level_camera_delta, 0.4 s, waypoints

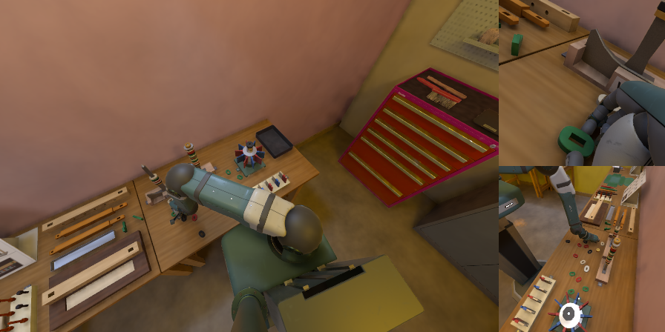R -418 982 303, -26 94 -23, -67 0 74, 13, tips 18 27 106, 18 65 108, 6 43 69. Base. Camera 978, 0 84 54, 100 0 0

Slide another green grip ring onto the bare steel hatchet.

R502490502515476486498t499501499i500497499m500500501 B500500500
